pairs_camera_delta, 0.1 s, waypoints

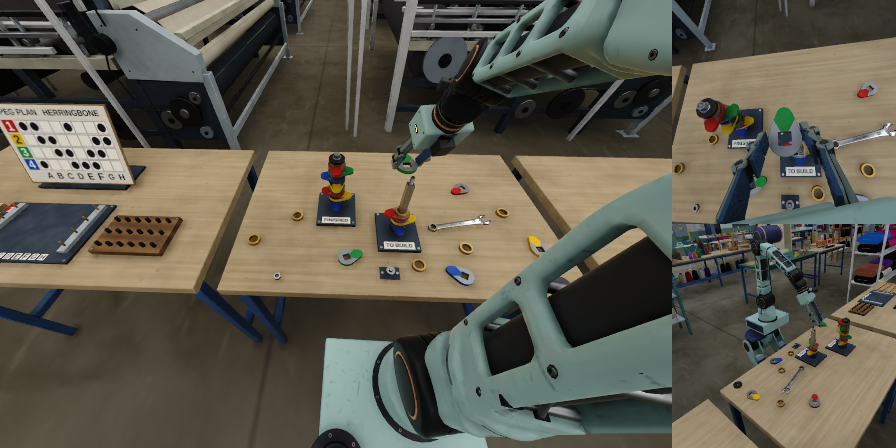R 190 -166 594, -8 16 98, 99 -13 10, 55. Base. Camera 1487, 0 -62 -78

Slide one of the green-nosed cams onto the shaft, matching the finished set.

position x=+18 y=+21 z=-2 rotation rx=+0.0 ry=-0.3 rz=-0.7 grip=-5 | base forward=+0 left=+0 turn_left=+0.0
